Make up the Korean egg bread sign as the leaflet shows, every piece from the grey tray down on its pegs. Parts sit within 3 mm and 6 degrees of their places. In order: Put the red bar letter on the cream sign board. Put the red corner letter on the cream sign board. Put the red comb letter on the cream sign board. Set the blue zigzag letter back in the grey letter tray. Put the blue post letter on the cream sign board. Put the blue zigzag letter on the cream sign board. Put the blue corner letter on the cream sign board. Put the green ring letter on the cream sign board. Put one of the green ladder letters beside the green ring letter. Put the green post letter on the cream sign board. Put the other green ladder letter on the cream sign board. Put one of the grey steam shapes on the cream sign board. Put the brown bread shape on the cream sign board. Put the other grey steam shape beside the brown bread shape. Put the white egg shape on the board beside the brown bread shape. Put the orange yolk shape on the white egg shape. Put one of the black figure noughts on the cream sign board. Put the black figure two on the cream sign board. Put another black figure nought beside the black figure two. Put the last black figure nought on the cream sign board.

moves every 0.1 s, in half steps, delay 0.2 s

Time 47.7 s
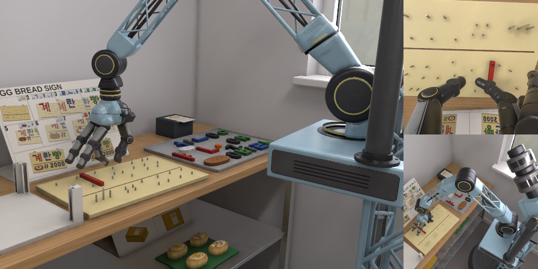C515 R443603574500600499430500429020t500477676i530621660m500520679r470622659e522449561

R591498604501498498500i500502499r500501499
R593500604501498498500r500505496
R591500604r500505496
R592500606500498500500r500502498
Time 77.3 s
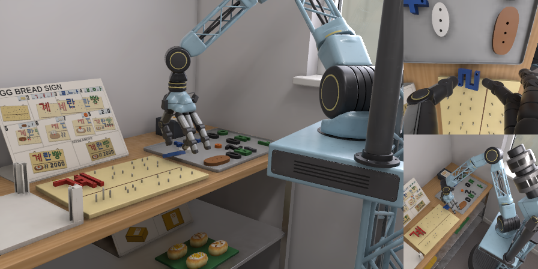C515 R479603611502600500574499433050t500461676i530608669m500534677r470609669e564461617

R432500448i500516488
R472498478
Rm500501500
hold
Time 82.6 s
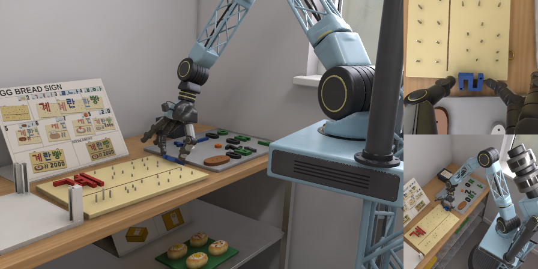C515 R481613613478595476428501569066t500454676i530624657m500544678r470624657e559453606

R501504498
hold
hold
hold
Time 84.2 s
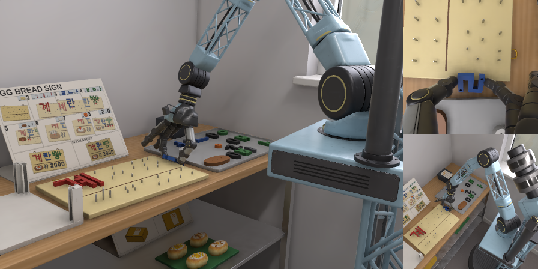C515 R481614613477594476428500569057t500459675i530619661m500539678r470619661e559453607

R500500500i500493505r500493505
R500498500r500493505
Ri500501499
hold
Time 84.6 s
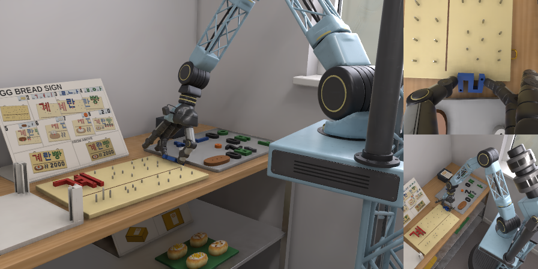C515 R481614613478594476428501569056t500459676i530609669m500539678r470611667e559453607

hold
hold
R500498500
hold
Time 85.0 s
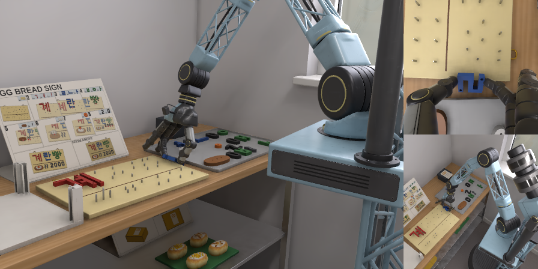C515 R481614613478594476428501569056t500459676i530612668m500539678r470608669e559453607

R500496500
R500496500
R500492500
R500492500
R500484500
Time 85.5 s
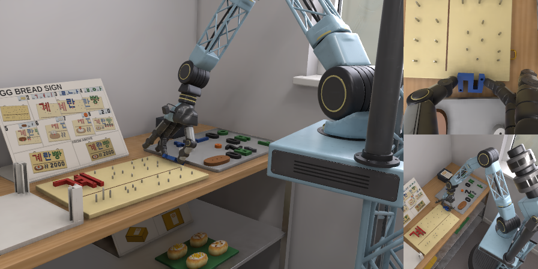C515 R481613613478594476428500569056t500459676i530612668m500539678r470608669e559453606

R500474500
R498464499503500495500
R499464497511500488500
R496468495520500482500
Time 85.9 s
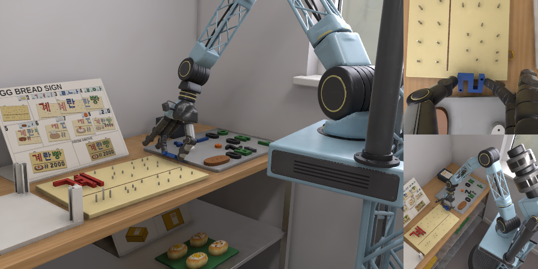C515 R481609613478595476428500569056t500459676i530612668m500539678r470608669e560450603

R496470495525500478500e452466418
R495472497523500477500e455474425
R497476498522500479500e459482433
R497482498519500484500e463486440
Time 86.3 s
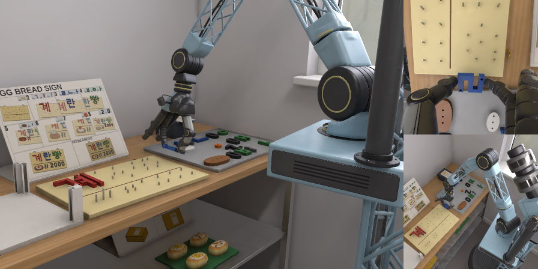C515 R481603612489599488428500569056t500459676i530612667m500539678r470608669e552443588

R497486498514500487500
R499490502508500491500
hold
R500498500
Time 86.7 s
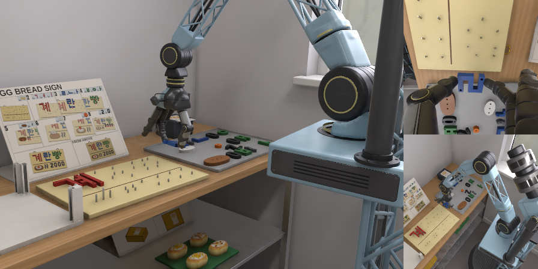C515 R481600613500600499428500570056t500459676i530612667m500539678r470608669e546441580

hold
hold
R505500503500490500500
R512502511500480500500
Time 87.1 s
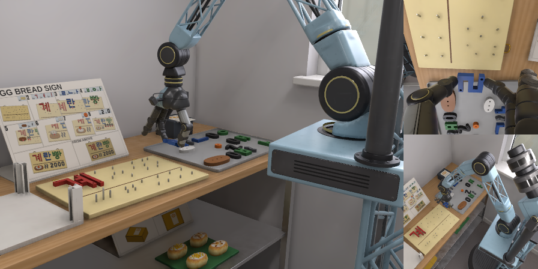C515 R481599613501600500428500570056t500459676i530612667m500539678r470608669e546441579

R520502521500468500500
R525502527500458500500
R530502531500446500500
R534502536500440500500
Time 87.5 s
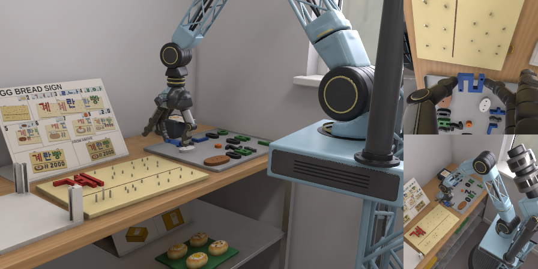C515 R484600616501600500416500554056t500459676i530612667m500539678r470608669e549441582

R536502540500436500500
R537504541500434500500
R539506539500434500500
R539508539500434500500
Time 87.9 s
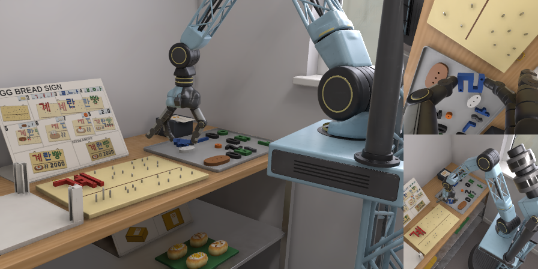C515 R491600623500600500401500512056t500459676i530612667m500539678r470608669e557442590

R539510539500434500500
R539514539500434500500
R535520537500440500500
R530528533500446500500
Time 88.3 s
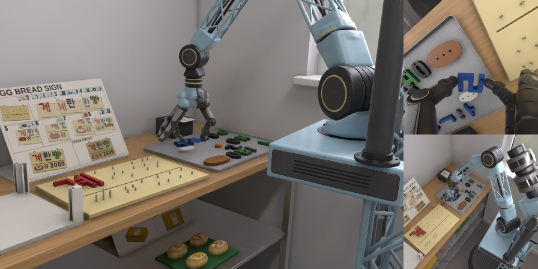C515 R499602631500600500406500466056t500459676i530612667m500539678r470608669e565444598

R523536526500456500500
R520542521500464500500
R512540511500478500500
R505534506
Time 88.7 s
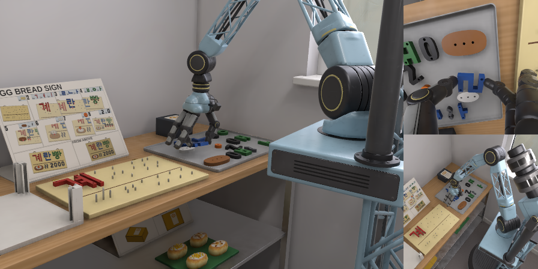C515 R504609637500600500422500437056t500459676i530612667m500539678r470608669e569449606

R502522501
R500514500
R500510500e498506506
R500510500e500508507
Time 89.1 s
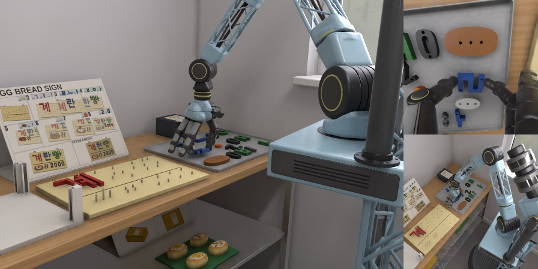C515 R505614638500600500425500434056t500459676i530612667m500539678r470608669e567452609

R500510500
R500510500
R500508500500498500500
R500506500
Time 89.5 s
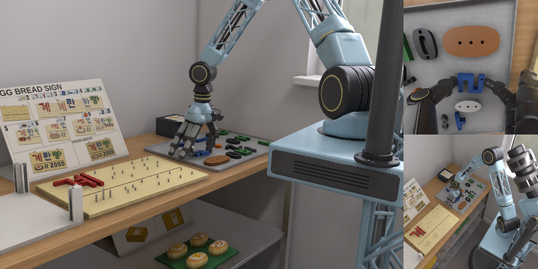C515 R504616638500600500425500434056t500459676i530612667m500539678r470608669e567453611

hold
hold
Ri500502498m500497500
Rt500501500i500501499m500499500
Rt500499500i500501500m500501500
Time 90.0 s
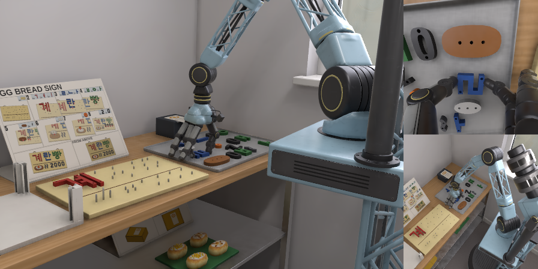C515 R505617638500600500425500434056t500459676i530612667m500539678r470608669e567454611

hold
Rt500499500m500501500
Rt500498500i500501499m500501500
Rt500496500i500501500m500503500
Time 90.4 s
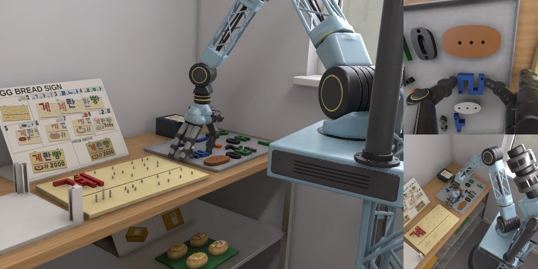C515 R504617638500600500425500434059t500458676i530611668m500540678r470608669e567454611

Rt500491500i500504498m500508500r500505496
Rt500491500i500509494m500511500r500511492
Rt500494500i500509492m500510500r500513491
Ri500508493m500508500r500510492
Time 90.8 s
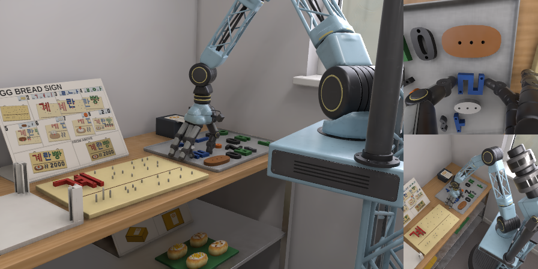C515 R504617638500600500425500434068t500453676i530614666m500545678r470610668e567454611

Ri500506495r500506495
R500498500i500504497m500502500
R500486500r500503498
R500470500m500496500
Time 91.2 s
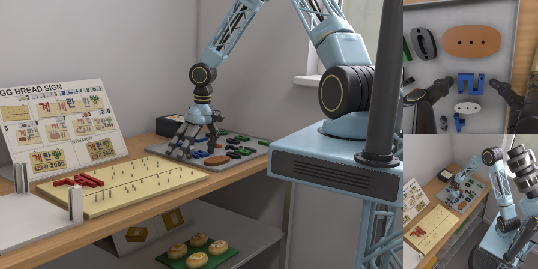C515 R504617638500600500425499434080t500450676i530623658m500553678r470623659e567454611

R501454498m500495500
R501448498
R500454500
R500466500501500498500
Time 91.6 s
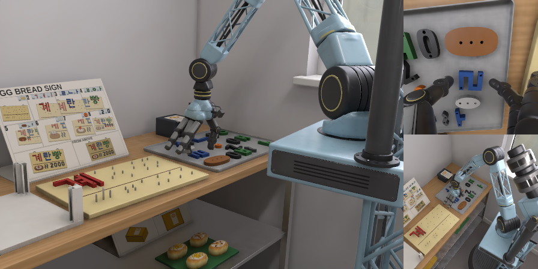C515 R505611637500600500425500434077t500450676i530625657m500550678r470625657e570449607

R500482500
hold
hold
hold
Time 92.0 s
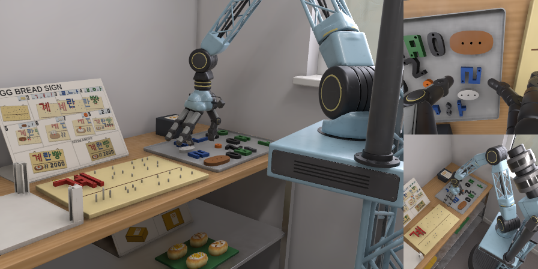C515 R504605637500600501425501434076t500450676i530625657m500549678r470625657e572447605

R498494503500504500500t500503500m500496500
R493490507500510500500t500507500m500493500
R487490515500522500500t500510500m500490500
R481496523500532500500t500512500m500489500
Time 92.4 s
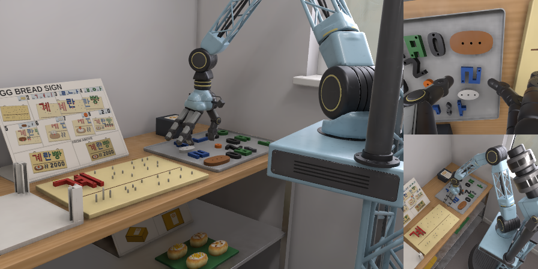C515 R504604638500600501424500435073t500450676i530625657m500547678r470625657e572447604

R476500532500544500500t500512500m500488500
R472500537500550500500t500512500m500488500
R468498539499556502500t500512500m500488500
R467498540501558503500t500512500m500489500
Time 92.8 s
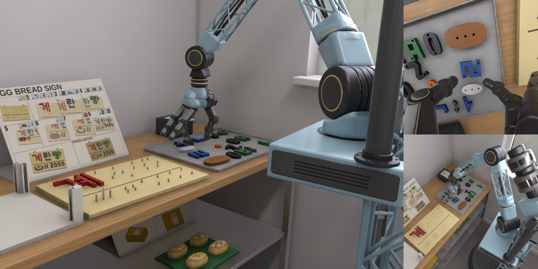C515 R500603644501600500408501460044t500465676i530625657m500532678r470625657e567449605

R468500543502558501500t500502500m500498500
R468500543500558500500t500504499i500497503m500495499r500496503
R466500542500558500500t500502500i500500499m500498500r500500499
R469502542502558501500t500501500i500500499m500499500r500501499
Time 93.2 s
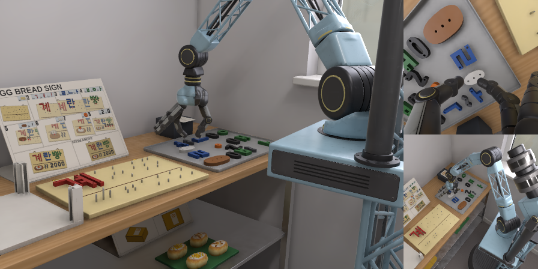C515 R493603652500600500400500500028t500473676i530624658m500524678r470624658e560452606

R469504542502556501500t500503499i500499501m500496499r500499501
R470504540500554500500t500501500i500502499m500500501r500501499
R472508537500550500500t500500501m500501500e470524511
R476510532500544500500t500503499i500499501m500497499r500499501
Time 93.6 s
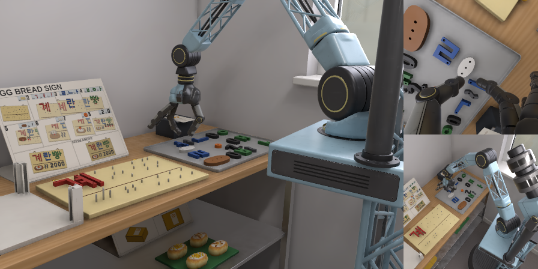C515 R487604660500600500406500534023t500475675i530624658m500521677r470623658e553456607

R478514524502536501500t500501500i500500499m500499500r500501499
R484518520502528501500i500500499
R488522514502518501500t500503499i500499501m500497499r500497502
R495522507t500500501i500503497m500500501r500501499
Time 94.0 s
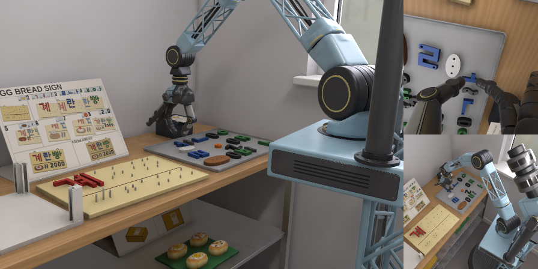C515 R483606666500600500420500560021t500476675i530623659m500520677r470623658e547461609

R501514503500502500500t500501500m500499500r500501500
R500504500t500502499i500501499m500497499r500499502
Rt500501500i500504496m500499500r500501500
Rm500501501
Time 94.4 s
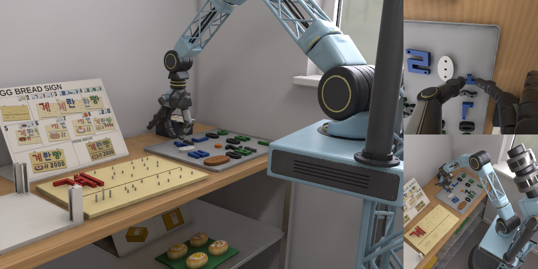C515 R482610667500600499424500565020t500477676i530621661m500520678r470625657e546463610

Rm500502501
R503504499502500501500
R504516498r500502498
R505526496502500501500
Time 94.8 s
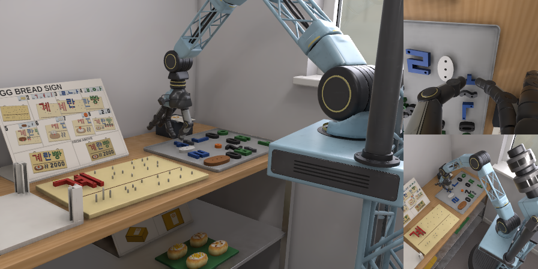C515 R482610667500600500424500565019t500478676i530620661m500520678r470623658e546463610

R501534498
R501532498
R500526500
R500514500
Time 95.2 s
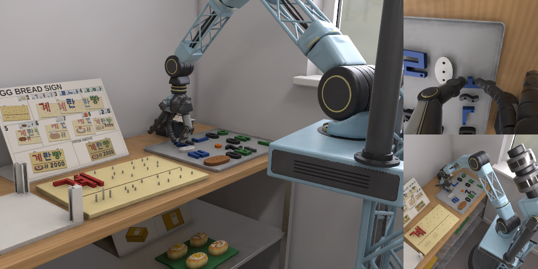C515 R482616667499600500424499565019t500478676i530620661m500520678r470623659e544466611

hold
hold
Rt500502501m500497500r500502498
Rt500504501m500495500
Rm500495500
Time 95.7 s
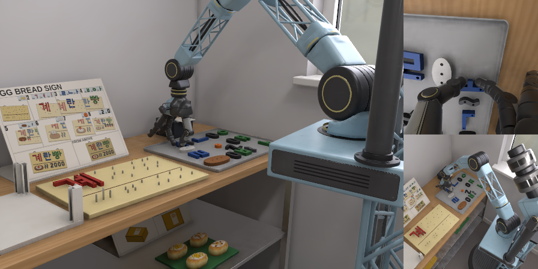C515 R482617667499600500424499565018t500478675i530620661m500520678r470623659e544466612

Rt500505500m500495500
Rt500506500m500495500
Rt500506500m500495500
Rt500502499i500504496m500497499r500502498
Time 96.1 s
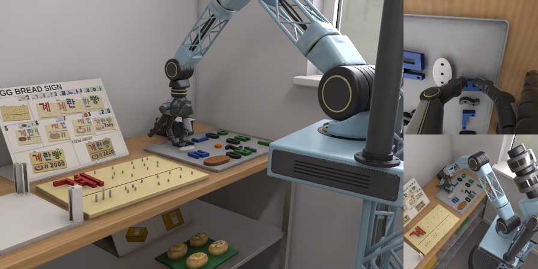C515 R482617667500600500424499565010t500481676i530620661m500515678r470622659e544466612

Rt500503498i500501499m500494497r500499501
Ri500499501r500497503
Rt500506498i500498502m500493497r500496503
R500494500i500498501m500494498r500496503
R500476500i500498502r500497503
R502452490502492501500i500498501r500495504
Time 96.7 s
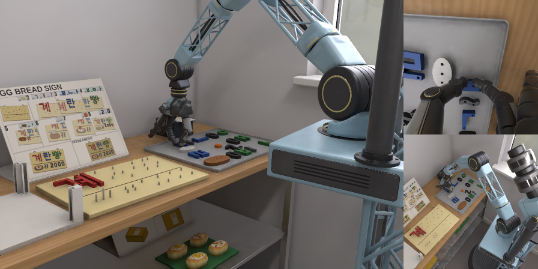C515 R482617667500600500424499565008t500482676i530618663m500513678r470618663e544466612

R508434474502476501500i500496503m500493498r500497502
R515438454500456500500r500499500
R521458439500440500500i500496503
R523478428500430500500
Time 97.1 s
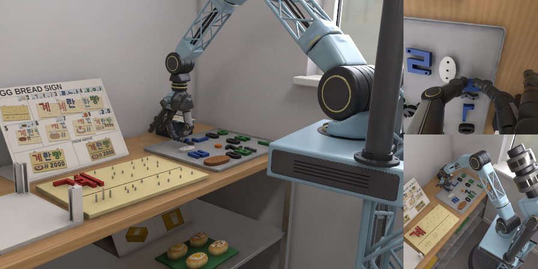C515 R483607664499600501418498557007t500483676i530614666m500514679r470611668e549458607

R522490423499428497500
R515496423499428497500
R504500420498428499500
R493500422500428500500
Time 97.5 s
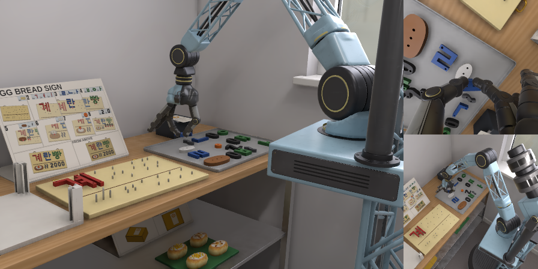C515 R488603649499600501401499512007t500483676i530611668m500514679r470609669e556451603

R483500423500428500500e510496500
R471502426498428499500
R463502430498428499500
R455500432500428500500
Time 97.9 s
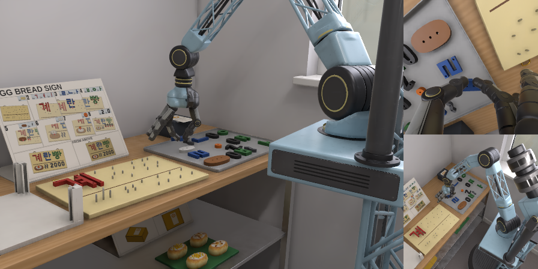C515 R486603633498600501408499462007t500483676i530611668m500514679r470609669e559449602

R452500432500428500500
R449500437500430500500
R446500441500430500500
R443500441500428500500
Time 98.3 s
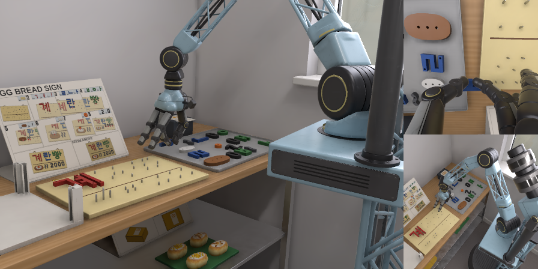C515 R477603620499600500438499421007t500483676i530611668m500514679r470609669e556451603

R442500443500428500500
R441500444500428500500
R441502444500428500500e470534518
R441502444500428500500e469536520
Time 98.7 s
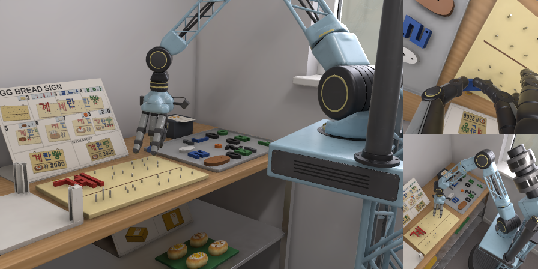C515 R465603609499600500484499401007t500483676i530611668m500514679r470609669e550456605

R440502446502430501500e466538518
R443504446502432501500e464538514
R446508448502434501500e462538510
R453512455500442500500
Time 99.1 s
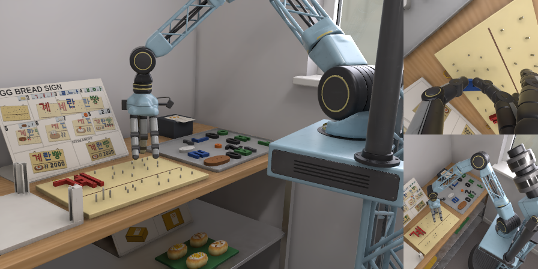C515 R453603597499600500534500406007t500483676i530611668m500514679r470609669e543464609

R460516463500452500500
R472522473500464500500
R481526485501478503500t500504499m500492497
R491524492501488503500
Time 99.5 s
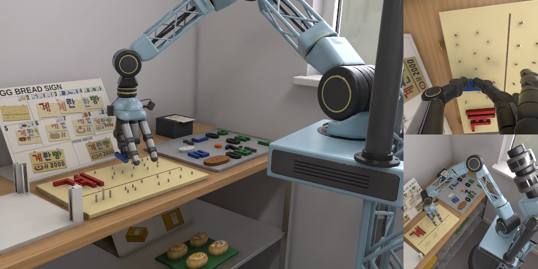C515 R444606589500600500567500426007t500483676i530611668m500514679r470609669e536471610

hold
R501502498500500500500
hold
hold
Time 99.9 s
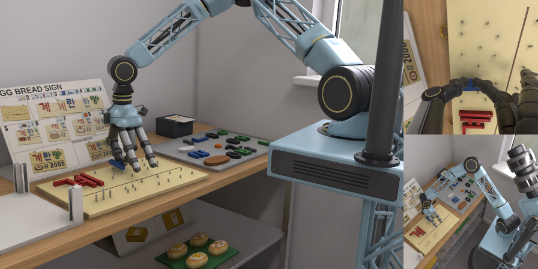C515 R443610587499600500573501431007t500483676i530611668m500514679r470609669e534473611

R503504499497500501500
R506506499496502502500
R506510499
R503510500
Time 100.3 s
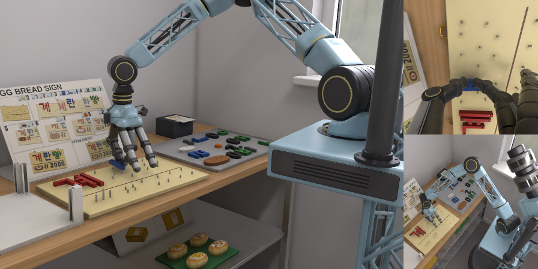C515 R443610587499600499572500431007t500483676i530611668m500514679r470609669e535473612

R499510497
R500512500
R500510500
R500510500
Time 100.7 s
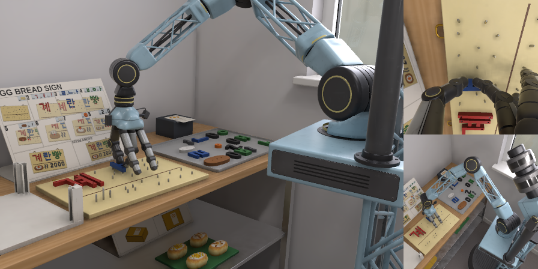C515 R443612587498600498572500430007t500483676i530611668m500514679r470609669e534474612

hold
hold
hold
Rt500503499m500494498r500505497
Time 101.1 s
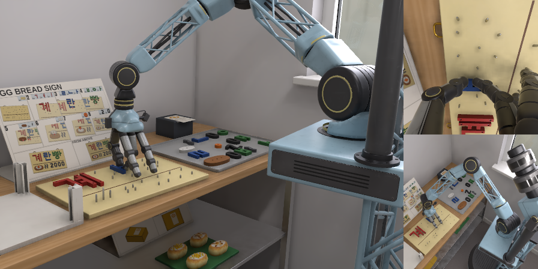C515 R443614587498600498572500430007t500483676i530611668m500513679r470609669e534475612

R502498501t500501499m500498499r500502499
Rt500499500m500501500r500499500
Rr500498501
Rt500499500m500501500r500498501
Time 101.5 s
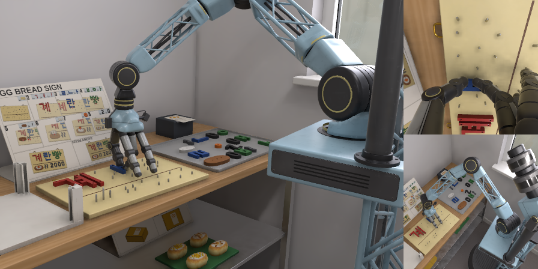C515 R444613587498600498572500430008t500482676i530611668m500514679r470612668e534474612

R499496502t500499500m500501500r500497502
R500482500t500496500m500503500
R503464502498504499500t500494500i500504497m500507500r500503498
R520454516498516499500t500492499i500509493m500509499r500512492
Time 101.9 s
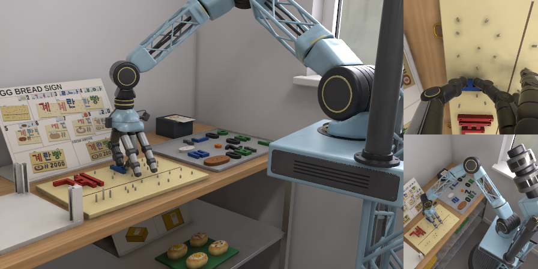C515 R443613587498600498572500430011t500481676i530611668m500515679r470608670e535474612

R541454536500532500500t500490499i500511492m500511499r500514489
R564466555500548500500t500489500i500509493m500511500r500512491
R579480565498560499500t500488500i500505495m500512500r500508494e566452500
R586492572498566499500t500488500m500512500e566458500
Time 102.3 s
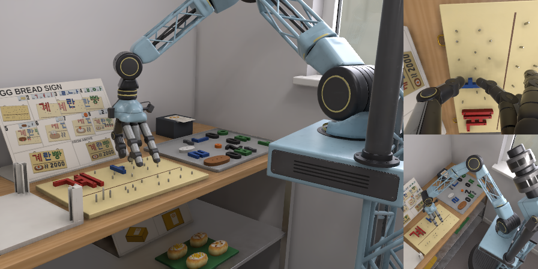C515 R449605592498600499561500420030t500472676i530621661m500525678r470618662e543465610

R588498573499568497500t500488500i500503497m500512500r500502498
R587500571499566497500t500490500i500503497m500510500
R586500572499566497500i500503497
R587500575499566497500i500503497r500503497
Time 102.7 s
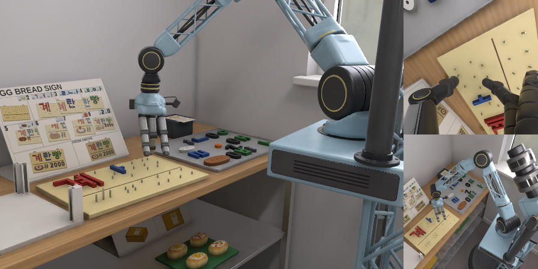C515 R466603606498600499519499402057t500459676i530620661m500539678r470623659e556457609

R590498574500566497500i500503497
R589500572499566497500i500506494
R586500572501564498500
R580504568501560498500
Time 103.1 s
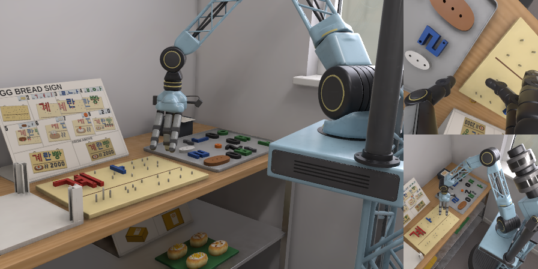C515 R484603620499600499473499404066t500454676i530618663m500544678r470622659e565450607

R571508559501556498500
R561516549499546497500
R546524539500536497500
R529528525501522498500
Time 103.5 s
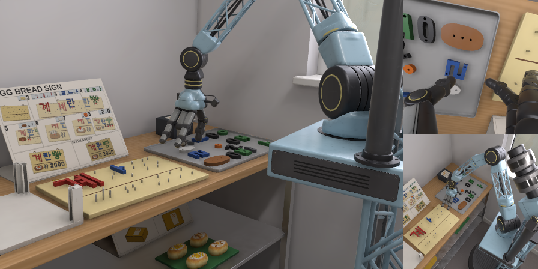C515 R499604633499600500436499423066t500454676i530619662m500544678r470622659e571448606

R514528512501512498500e494514515
R503518502
hold
hold
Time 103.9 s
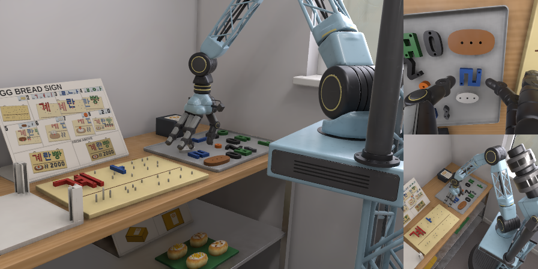C515 R504610638500600499425500434066t500454676i530619662m500544678r470622659e570450609

R501498498
hold
hold
R498510499
